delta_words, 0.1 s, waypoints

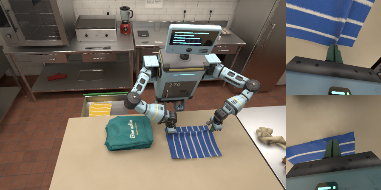R 230 1141 826, -1 100 7, -11 -7 99, 3. L 593 1140 866, -1 100 8, -11 -8 99, 2. Base. Camera 2004, 2 67 75, 100 -3 0

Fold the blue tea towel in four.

R away 5 tipaway 1 ccw 1 open 18 L away 5 tipaway 0 open 21 B500501500
